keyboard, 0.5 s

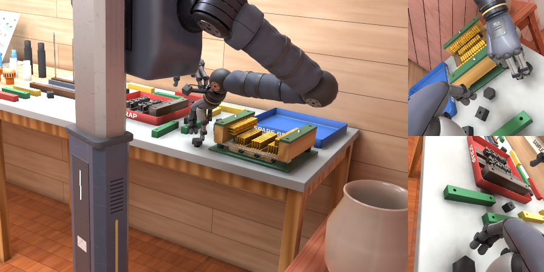R 10 516 1530, 0 100 0, -43 0 90, 49, tips 15 15 124, 24 79 125, 7 79 125, -10 40 66, -21 39 59. L -29 408 1715, 0 100 0, -82 0 57, 96, tips 15 12 123, 24 -105 124, 6 -106 125, -10 -40 66, -21 -39 60. Base. Camera 561, 2 32 95, 100 -6 0

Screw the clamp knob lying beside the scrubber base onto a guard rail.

R> f20 w1 e1
